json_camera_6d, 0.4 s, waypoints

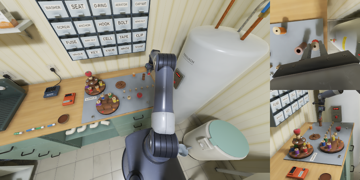R 146 -188 934, -9 47 88, 90 -35 28, 28. Base. Camera 700, 1 -62 -78
{"arm": {"position": [0.146, -0.188, 0.934], "rotation": [-0.436, -0.812, 0.388, 0.896, -0.349, 0.276], "gripper": 0.028}, "base": [0.000, 0.000, 0.000]}

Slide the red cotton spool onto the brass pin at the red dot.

{"arm": {"position": [0.086, -0.189, 0.811], "rotation": [-0.401, -0.824, 0.401, 0.912, -0.318, 0.259], "gripper": 0.000}, "base": [0.000, 0.000, 0.000]}
